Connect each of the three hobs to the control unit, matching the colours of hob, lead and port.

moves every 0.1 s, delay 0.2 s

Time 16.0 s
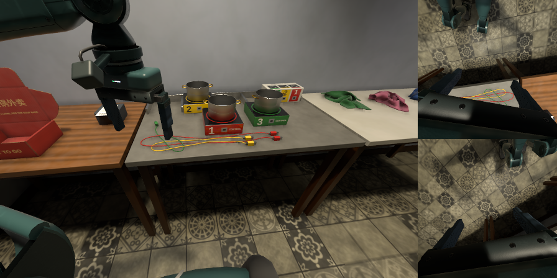C537 R623560280501600501404500527110e627511205 L465548321501600500404500527110e395506296 E516537

hold
B503499501
B509498505
B519496511
B529495516
B538493521
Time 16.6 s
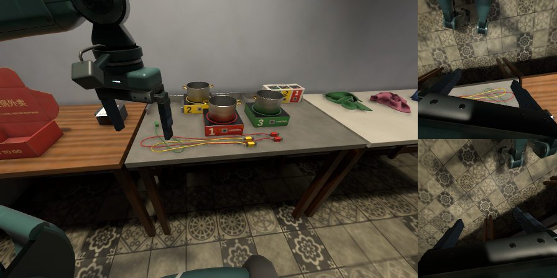C537 R623560281501600501404500527110e627511204 L465548321501600501404500527110e395506296 E516537

B546491525
B554490530
B559489533
B564489535
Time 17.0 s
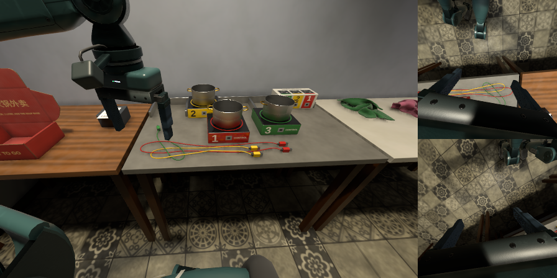C537 R623560281501600501404500527110e626511202 L465548321501600501404500527110e395506295 E516537

B567488537
B569488538
B569488539
B569488538
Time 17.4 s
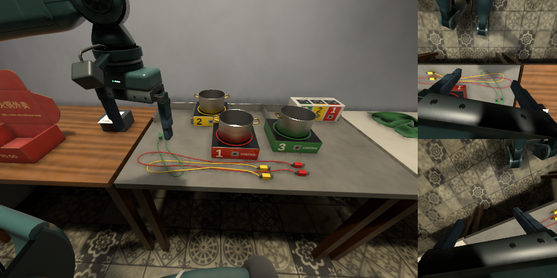C537 R623560280501600501404500527110e625511200 L465548321501600501404500527110e395506294 E516537

B567488537
B562489534
B556490531
B550491528
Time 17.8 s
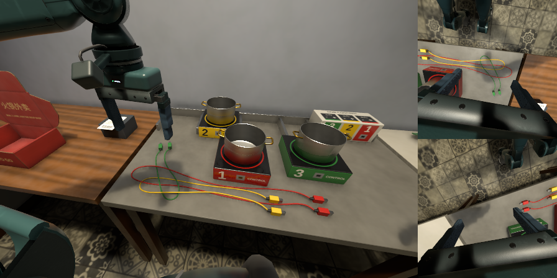C537 R623560280500600500404500527110e625511200 L465549321501600500404500527110e394506294 E516537

B544492524
B535494520
B526495515
B517496510
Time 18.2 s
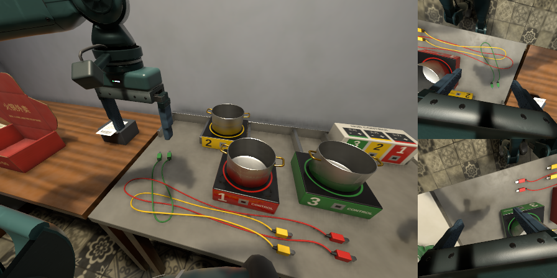C537 R623560280500600500404500527110e626511202 L465549321501600500404500527110e395506295 E516537

hold
hold
hold
hold
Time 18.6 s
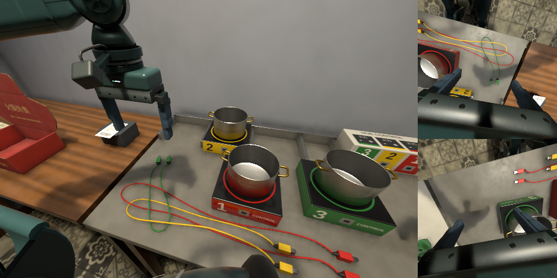C537 R623560280500600500404500527110e627511205 L465549321500600500404500527110e395506296 E516537

hold
hold
hold
E493503
E471512
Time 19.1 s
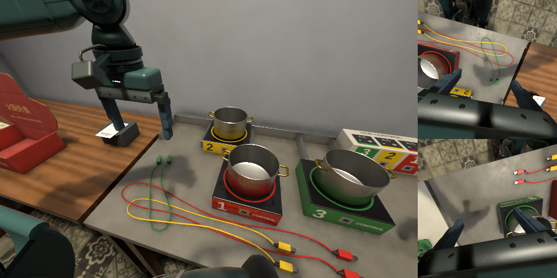C537 R623560280501600501404500527110e627511205 L465548321501600501404500527110e395506296 E516537

E440525
E415536
E407539
E421533
